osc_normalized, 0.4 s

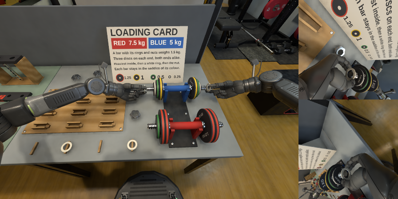R 522 -318 888, 0 100 0, 44 0 -90, 34, tips 15 20 125, 24 69 126, 6 70 125, -10 42 58, -22 41 53. L 523 10 885, 0 -100 0, -43 0 90, 34, tips 16 -21 124, 24 -70 125, 6 -70 125, -10 -42 58, -22 -41 52. Base. Head -2 47. Camera 114 -4 1324, 62 -2 -79, -3 -100 0

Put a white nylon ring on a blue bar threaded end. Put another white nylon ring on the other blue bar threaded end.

[0.009, 0.052, -0.018, 0.000, 0.000, 0.000, 0.59, 0.000, 0.000, 0.000, 0.000, 0.000, 0.000, 0.000, 0.000, 0.000, 0.000, 0.000, 0.000, 0.000, 0.000, 0.000, -0.003, -0.061, -0.002, 0.000, 0.000, 0.000, 0.59, 0.000, 0.000, 0.000, 0.000, 0.000, 0.000, 0.000, 0.000, 0.000, 0.000, 0.000, 0.000, 0.000, 0.000, 0.000, 0.000, 0.000, 0.000, 0.000, 0.000]
